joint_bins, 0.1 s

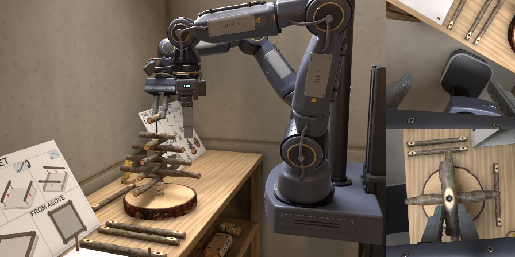R joints -17 39 11 68 -7 72 -59, 537 7 315, 2 36 -93, 100 -7 0, 20. L joints -4 -7 -8 103 -21 83 18, 331 330 342, 0 0 -100, 34 -94 0, 110. Torso joints 537. Base. Camera 29 1238 535, 30 -93 -20, -95 -30 -2

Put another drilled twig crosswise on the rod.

129 129 128 133 128 122 127 1 128 128 128 128 128 128 128 255 128 128 128 128
